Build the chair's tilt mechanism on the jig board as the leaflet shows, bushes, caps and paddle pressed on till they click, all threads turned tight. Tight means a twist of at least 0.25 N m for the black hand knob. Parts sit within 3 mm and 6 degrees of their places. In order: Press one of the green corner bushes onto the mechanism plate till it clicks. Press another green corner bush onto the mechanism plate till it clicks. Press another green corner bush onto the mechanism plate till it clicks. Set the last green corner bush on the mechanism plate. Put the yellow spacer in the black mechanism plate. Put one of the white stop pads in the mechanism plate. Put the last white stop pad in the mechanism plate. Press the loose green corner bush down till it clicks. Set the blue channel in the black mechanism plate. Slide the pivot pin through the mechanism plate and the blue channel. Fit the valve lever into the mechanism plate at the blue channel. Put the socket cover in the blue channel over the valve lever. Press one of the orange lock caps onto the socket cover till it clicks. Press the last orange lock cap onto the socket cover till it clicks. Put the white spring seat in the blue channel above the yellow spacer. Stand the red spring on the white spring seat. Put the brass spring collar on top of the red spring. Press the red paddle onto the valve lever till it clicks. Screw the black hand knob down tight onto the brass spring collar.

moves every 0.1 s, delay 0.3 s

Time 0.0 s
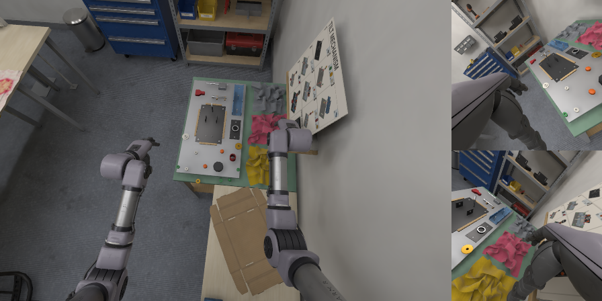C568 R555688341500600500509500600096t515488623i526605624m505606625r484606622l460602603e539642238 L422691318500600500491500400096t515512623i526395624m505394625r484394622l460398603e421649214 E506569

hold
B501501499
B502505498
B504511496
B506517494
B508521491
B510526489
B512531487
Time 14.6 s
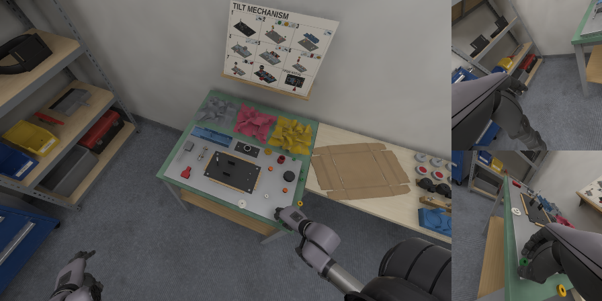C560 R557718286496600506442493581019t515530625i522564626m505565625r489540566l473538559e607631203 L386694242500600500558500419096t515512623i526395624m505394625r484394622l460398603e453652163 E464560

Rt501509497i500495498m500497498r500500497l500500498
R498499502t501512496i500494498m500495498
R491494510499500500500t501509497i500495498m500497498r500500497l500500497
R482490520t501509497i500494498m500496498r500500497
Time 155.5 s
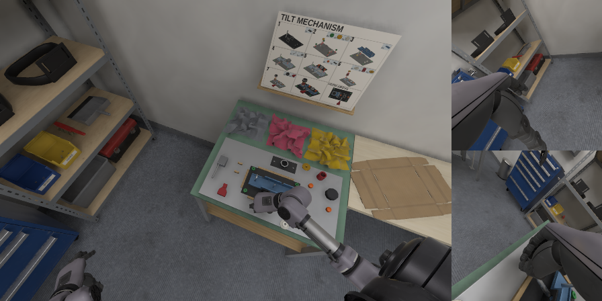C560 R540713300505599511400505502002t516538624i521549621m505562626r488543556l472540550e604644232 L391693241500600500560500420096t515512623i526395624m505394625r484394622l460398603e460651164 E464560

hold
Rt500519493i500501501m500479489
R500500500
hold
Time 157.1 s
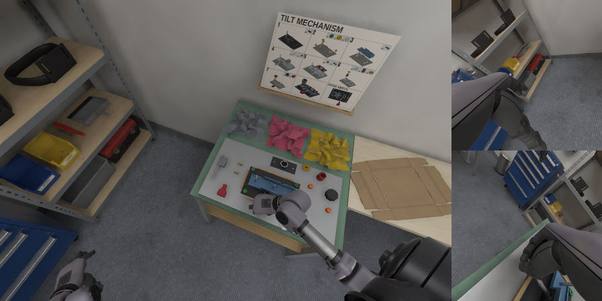C560 R539713299507599515400506505002t516537624i521547620m505562625r488543556l472540550e601644227 L391693242500600500560500420096t515512623i526395624m505394625r484394622l460398603e460651163 E464560

Rt500522491i500497499
Rt499521492
Rt499519492i500498499m500480489
Rt499518493m500481490
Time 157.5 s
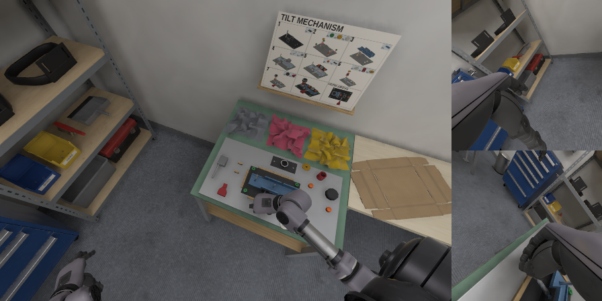C560 R539713299507599515400506506002t516538624i521547621m505562625r488543556l472540550e602644228 L391693241500600500560500420096t515512623i526395624m505394625r484394622l460398603e460651164 E464560

R502499506t499516493i500499499
R500499500t499516494
R498500495i500499500m500480489
R497500494t499520492i500498499m500479488
R498500496t499522491i500497499m500478488
hold
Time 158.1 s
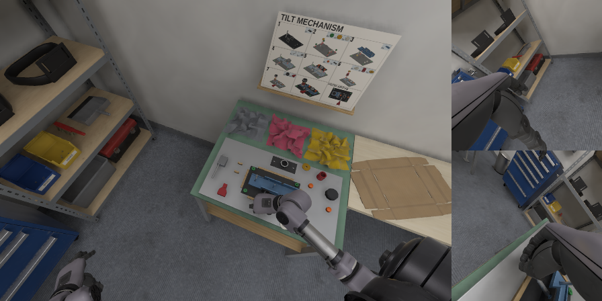C560 R539713299507599515400506506002t516537624i521547620m505562625r488543556l472540550e601644227 L391693241500600500560500420096t515512623i526395624m505394625r484394622l460398603e460651164 E464560

hold
hold
Rt500521492i500500501m500479489
hold
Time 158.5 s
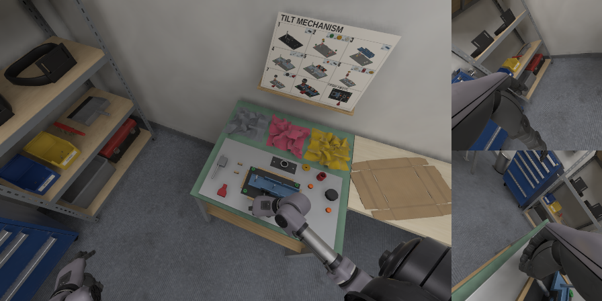C560 R539713297507599516400506506001t515537624i520546620m505561625r488543556l472540550e600644224 L391693242500600500560500420096t515512623i526395624m505394625r484394622l460398603e460651163 E464560

Rt500520492i500501500m500480489
Rt499518493i500501500m500482490
Rt499516494i500502500m500483491
Ri500502501m500482491
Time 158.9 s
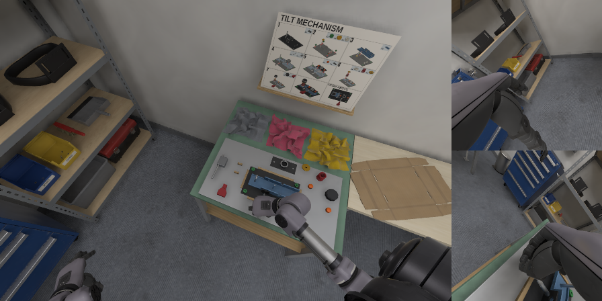C560 R539713297507599516400506506001t515537624i520545621m505561625r488543556l472540550e600644224 L391693242500600500560500420096t515512623i526395624m505394625r484394622l460398603e460651163 E464560

Rt500517494m500481491
R501500502499500500500i500499500m500481490
R502499505498501500500t500518493
R502498507i500501500
R502499504t499517494i500502501m500482491
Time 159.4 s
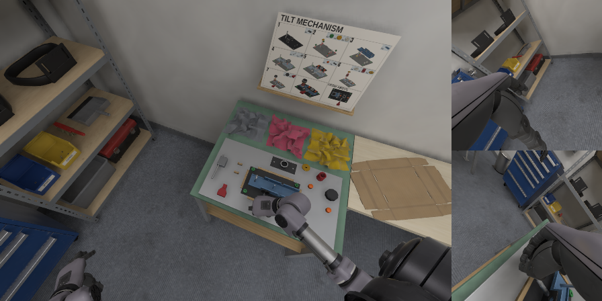C560 R539713297507599516400506506003t515537624i521548621m505561625r488543556l472540550e600644224 L391693242500600500560500420096t515512623i526395624m505394625r484394622l460398603e460651163 E464560

R502500503500500501500
R503500506
R503500507i500499499
hold
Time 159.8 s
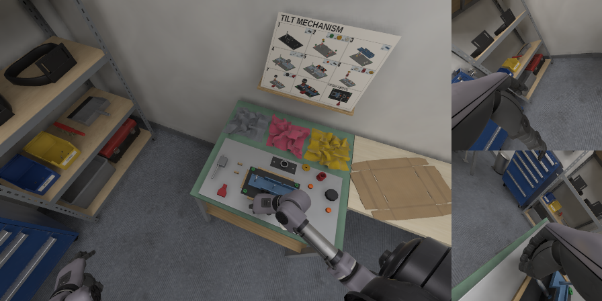C560 R539713299507599514400506507003t516537624i521548621m505561625r488543556l472540550e601644227 L391693242500600500560500420096t515512623i526395624m505394625r484394622l460398603e460651163 E464560

R502499506501500499500
hold
hold
R500500500t499517494i500497499m500481490
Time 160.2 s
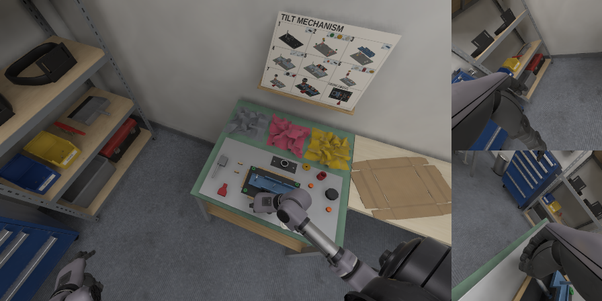C560 R539713300506599513400505506003t516537624i521550622m505561625r488543556l472540550e603644229 L391693241500600500560500420096t515512623i526395624m505394625r484394622l460398603e460651164 E464560

R498500495
R498500494
Ri500499500m500482491
Rt500517494i500501500m500483492
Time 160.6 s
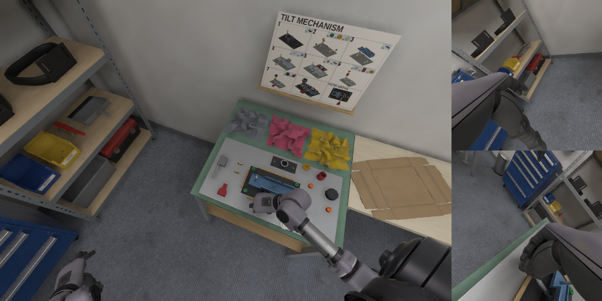C560 R539713299506599513400506506003t515537624i521549621m505561625r488543556l472540550e602644228 L391693242500600500560500420096t515512623i526395624m505394625r484394622l460398603e460651164 E464560

Rt500516494m500484492
Rt500515494i500501500m500485492
Rt500514495
Rt500515495i500499500m500484492
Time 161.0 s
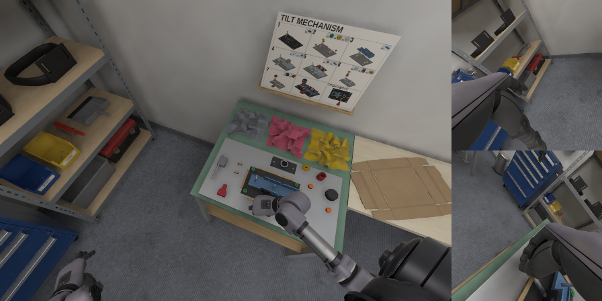C560 R539713298507599514400506506003t515536624i521548621m505560625r488543556l472540550e600644226 L391693242500600500560500420096t515512623i526395624m505394625r484394622l460398603e460651163 E464560

Rt500519493i500498499m500483491
Rt500520492i500497499m500482491
hold
Rt500519493
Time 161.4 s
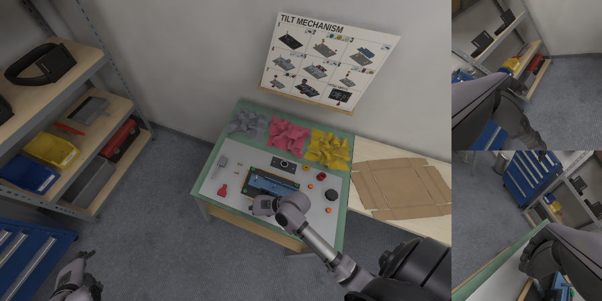C560 R539713298507599514400506507003t515536624i521549621m505560625r488543556l472540550e600644226 L391693242500600500560500420096t515512623i526395624m505394625r484394622l460398603e460651163 E464560

hold
R501500502501494500500
R503499504502484499500t500517494i500499500m500484492
R504499505502482499500t500516494
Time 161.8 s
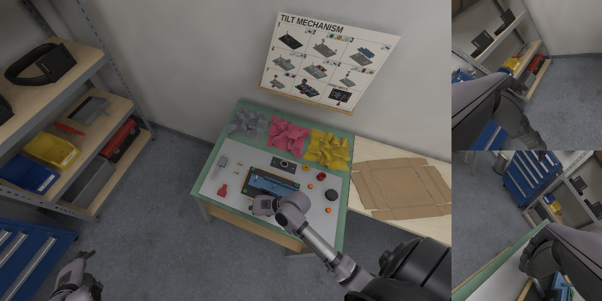C560 R539713298507599514400506507002t515537624i521548621m505560625r488543556l472540550e600644226 L391693242500600500560500420096t515512623i526395624m505394625r484394622l460398603e460651163 E464560

R502499504i500501500
R501500503t500515495m500485493
R502500505m500486493
R502500506i500499500m500485493
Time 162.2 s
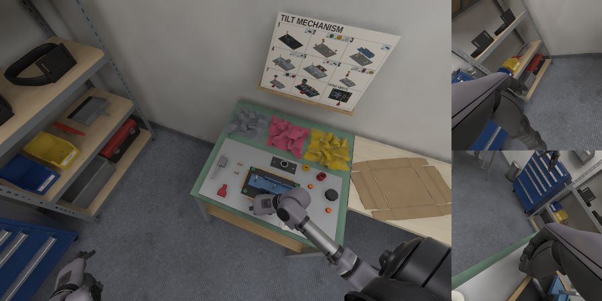C560 R540713299505598517401507489002t515536624i521547621m505560625r488543556l472540550e603644231 L391693242500600500560500420096t515512623i526395624m505394625r484394622l460398603e460651163 E464560

Rt500515495m500484492
R501499506i500497499m500483492
Rm500484492
Rt499513495i500498499m500485493
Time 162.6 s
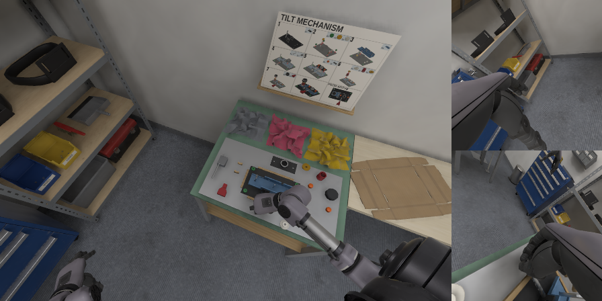C560 R540713300504599516401506487003t515537624i521549621m505561625r488543556l472540550e604644233 L391693241500600500560500420096t515512623i526395624m505394625r484394622l460398603e460651164 E464560

R500499503
R498500497t499512496
R498500494
Rt500514495m500485492
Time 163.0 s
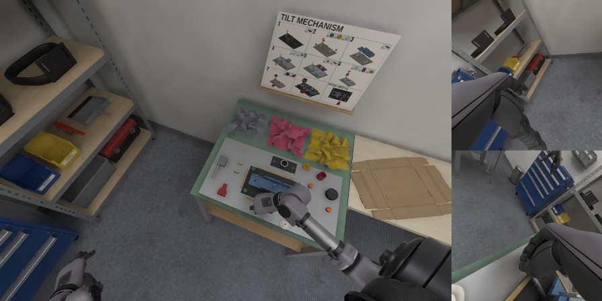C560 R540713300504599516401506487003t515537624i521549622m505561625r488543556l472540550e604644233 L391693241500600500560500420096t515512623i526395624m505394625r484394622l460398603e460651164 E464560

R499500498
hold
hold
hold
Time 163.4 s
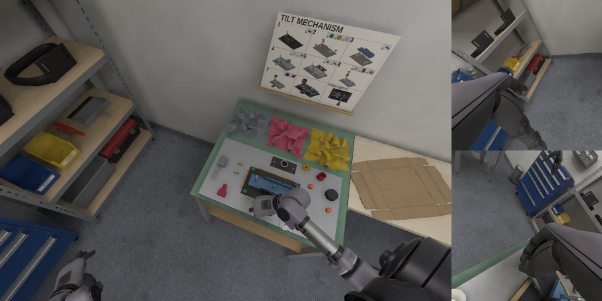C560 R539713298504598517401507487003t515536624i521548621m505560625r488543556l472540550e603644230 L391693242500600500560500420096t515512623i526395624m505394625r484394622l460398603e460651163 E464560

hold
Rt500516494m500486493
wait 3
R501499503499497500500
R502499506498496501500t501517494i500498499m500485493
R503499506498497501500
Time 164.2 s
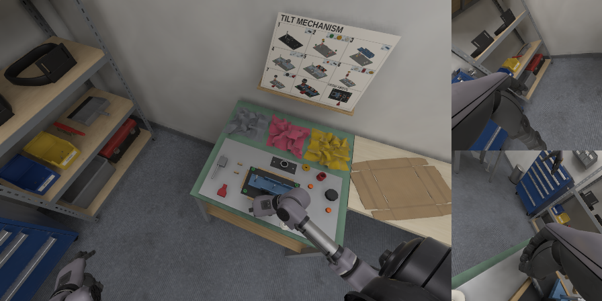C560 R539713298504598517401507488003t515536624i521548621m505560625r488543556l472540550e602644230 L391693242500600500560500420096t515512623i526395624m505394625r484394622l460398603e460651163 E464560

R502499503
R501500503
R501500505
R502499505t500516495
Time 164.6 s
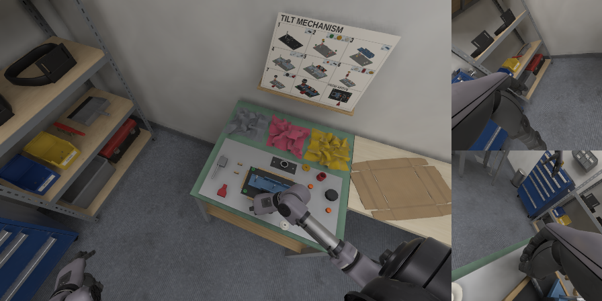C560 R540713300503599515402505484002t515536624i521548621m505560625r488543556l472540550e604644234 L391693242500600500560500420096t515512623i526395624m505394625r484394622l460398603e460651163 E464560

hold
R501499505
Rt500514495i500498499m500486493
R500499504t500512496i500499500m500487494
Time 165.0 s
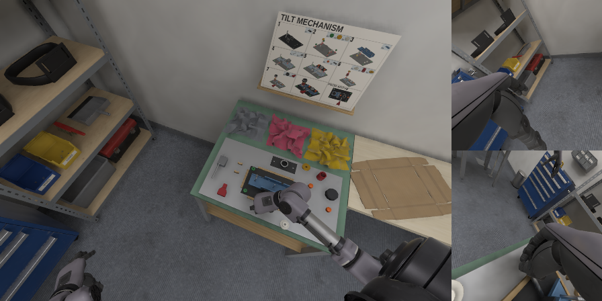C560 R540713300503599514402505483002t515537624i521548621m505560625r488543556l472540550e605644236 L391693242500600500560500420096t515512623i526395624m505394625r484394622l460398603e460651164 E464560

R499500499t500511496m500488495
R498500495i500501500
R498500494t500510496i500501500m500489495
hold
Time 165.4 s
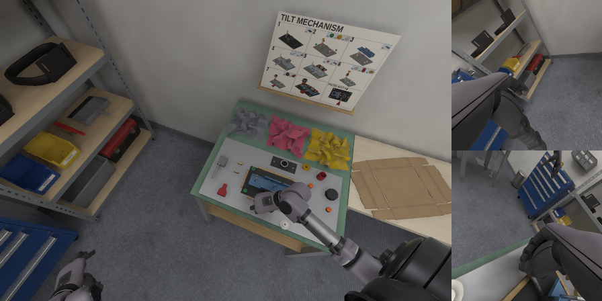C560 R540713300503599514402505483003t515537624i521549621m505560625r488543556l472540550e605644236 L391693242500600500560500420096t515512623i526395624m505394625r484394622l460398603e460651164 E464560

Rt500512496i500499499m500488494
Rt501517494i500496498m500486493
Rt501520492i500495497m500484492
Rt502523491i500494497m500483491
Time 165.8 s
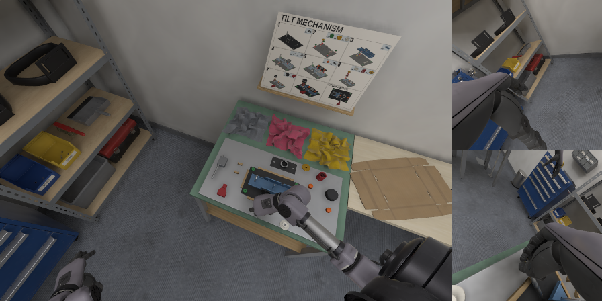C560 R539713298503599515402505483003t515536624i521549621m505560625r488543556l472540550e604644233 L391693242500600500560500420096t515512623i526395624m505394625r484394622l460398603e460651163 E464560

hold
Rt502523491
Ri500496498
Rt501521492i500496499
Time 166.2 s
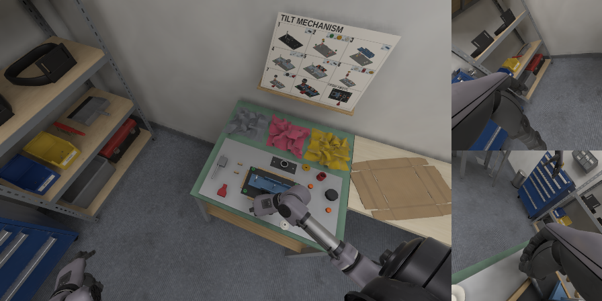C560 R539713298503599515402505483002t515537624i521547620m505560625r488543556l472540550e604644233 L391693242500600500560500420096t515512623i526395624m505394625r484394622l460398603e460651163 E464560

Rt501520493i500497499m500484492
Rt501518493
Rt501516494i500499499m500486493
R500500499t501514495i500501500m500487494
Rt500512496m500488495
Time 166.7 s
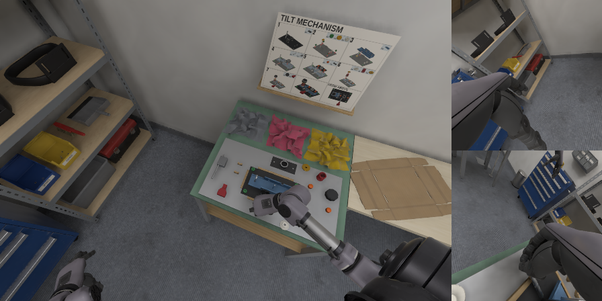C560 R539713298503599515402505483001t515537624i520547621m505560625r488543556l472540550e604644233 L391693242500600500560500420096t515512623i526395624m505394625r484394622l460398603e460651163 E464560

Ri500501501
Rm500487494
hold
R499500500503502498500t500511496m500488494
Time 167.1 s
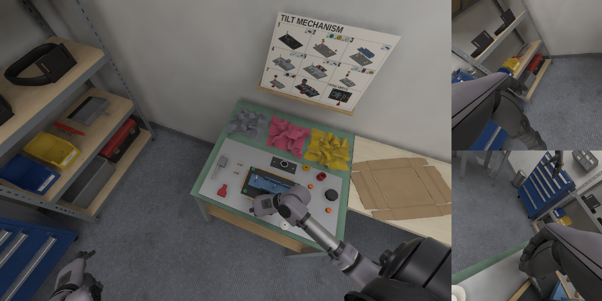C560 R539713298503599515402505483002t515537624i521547620m505560626r488543556l472540550e604644233 L391693242500600500560500420096t515512623i526395624m505394625r484394622l460398603e460651163 E464560

R499500502508505496500i500501500
R498500502509505496500t500510497m500489495
R500500502505503498500m500488494
R501500503t501513496i500498500m500487494
R503500505t501515495i500497499
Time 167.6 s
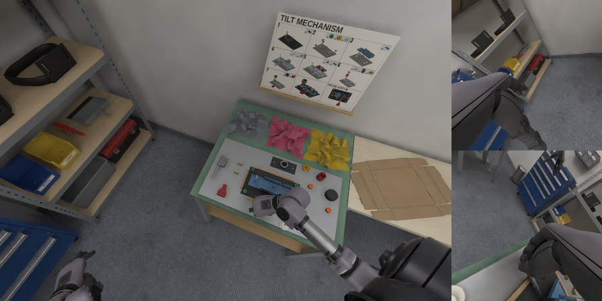C560 R539713298506598520401509487002t515536624i521548621m505560625r488543556l472540550e601645229 L391693242500600500560500420096t515512623i526395624m505394625r484394622l460398603e460651163 E464560

R502499505m500486494
R501499505501500500500t500514495m500487494
R501499505t500513496i500498499
Rt500512496m500488494
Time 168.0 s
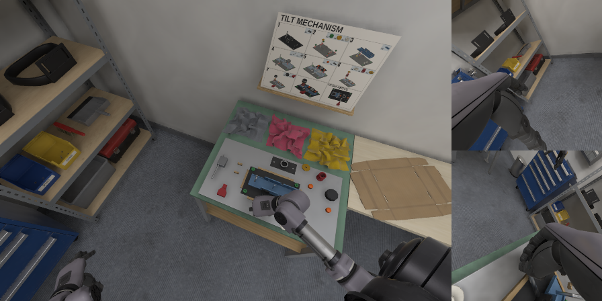C560 R540713299508597523401511490002t516537624i521549622m505560625r488543556l472540550e600645227 L391693242500600500560500420096t515512623i526395624m505394625r484394622l460398603e460651163 E464560

Rt500511497i500499500m500488495
R500500502t500510497m500489495
R498500496
R497500493t500509497
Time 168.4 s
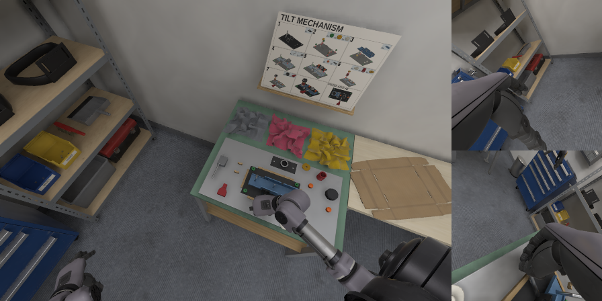C560 R540713299508597523401511490002t516537624i521549622m505560625r488543556l472540550e600645227 L391693242500600500560500420096t515512623i526395624m505394625r484394622l460398603e460651164 E464560

Rt500508497i500501500m500491496
Rt500507498i500502501m500492497
Rt500507498i500503501
Rt500508497i500504502m500491496
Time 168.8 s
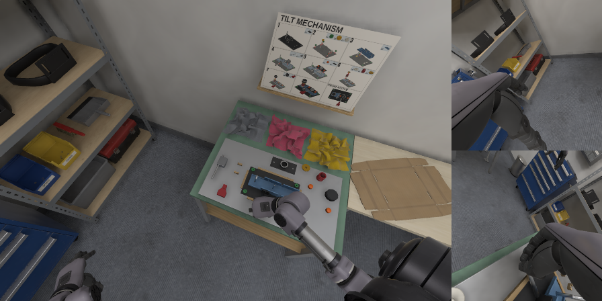C560 R539713298508597524401511490003t515537625i521549622m505560626r488543556l472540550e599645224 L391693242500600500560500420096t515512623i526395624m505394625r484394622l460398603e460651163 E464560

hold
hold
Rt499509497m500490496
Rt499512496i500498499m500489495
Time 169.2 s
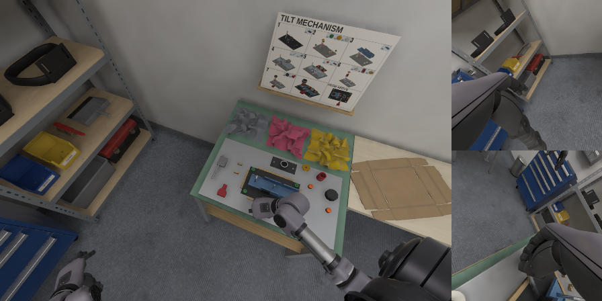C560 R539713297508597524401511490004t516536625i521552623m505560626r488543556l472540550e599645224 L391693242500600500560500420096t515512623i526395624m505394625r484394622l460398603e460651163 E464560

Rt500514496m500488495
Ri500498499
Rm500488494
R500502500t499512496m500489495
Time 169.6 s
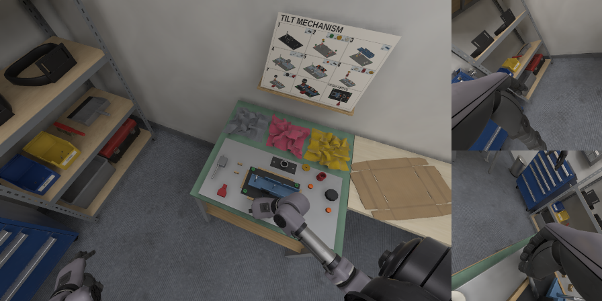C560 R539713297508597524401511490005t516536624i521553624m505559626r488543556l472540550e599645224 L391693242500600500560500420096t515512623i526395624m505394625r484394622l460398603e460651163 E464560

R500503500t499509497i500501500
R500504500t498507498i500502501m500490496
R500504500t498506498m500491496
R500505500i500502501
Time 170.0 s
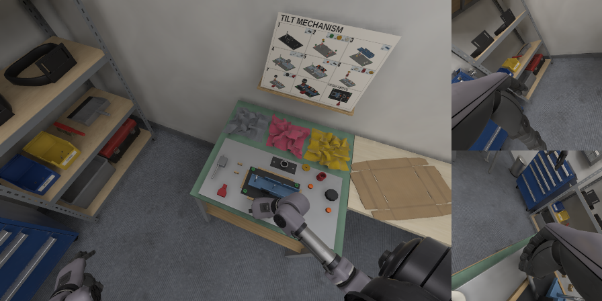C560 R539714297508597524401511490003t516537624i521551623m505560626r488543556l472540550e599645224 L391693242500600500560500420096t515512623i526395624m505394625r484394622l460398603e460651163 E464560

R500505500t499506498m500492496
R500504500t500506498i500502500m500493497r500500501l500500501
Rr500499502
Rt501508498i500499500m500493497l500499501
